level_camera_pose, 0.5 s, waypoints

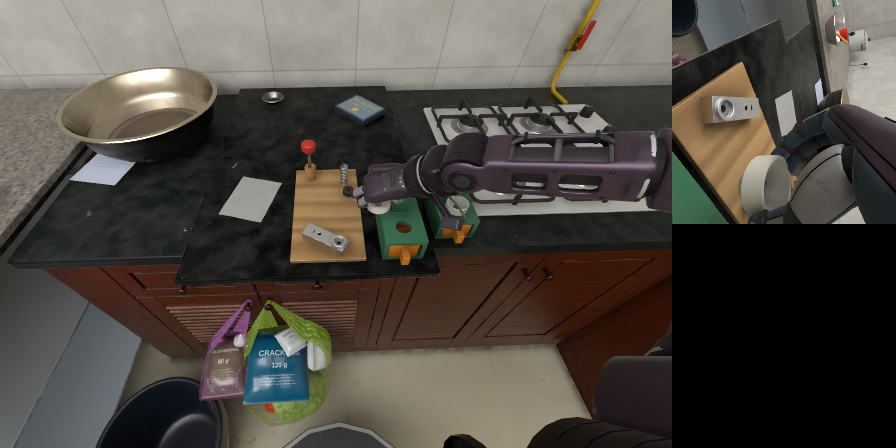R 76 414 405, -3 83 55, -100 0 -5, 41, tips 12 6 104, 20 60 105, 5 60 106, -8 35 48, -18 34 43. Base. Head -11 50. Camera 541, 0 77 64, 100 0 0
R519603351497583555400500495041t500500500i500500500m500500500r500500500l500500500 B500500500 E500500

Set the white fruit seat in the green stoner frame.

R534612347502583555400500504027t500513499i499493498m500493498l500501500
